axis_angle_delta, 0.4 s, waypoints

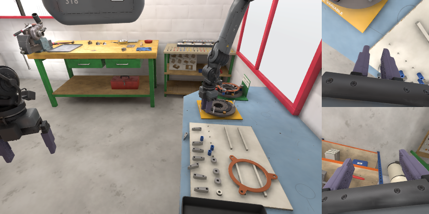R 308 -243 259, 0 0 -100, 0 100 0, 94. L 41 477 101, 0 0 -100, 99 16 0, 26. Base. Camera 753 -5 613, -82 25 -52, 30 95 -1

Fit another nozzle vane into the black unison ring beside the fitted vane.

right position: 0.0 0.0 0.0
left position: 5.4 -5.6 -3.0; rotation: -0.01 0.01 -1.00 23.3
base: 0.0 0.0 0.0
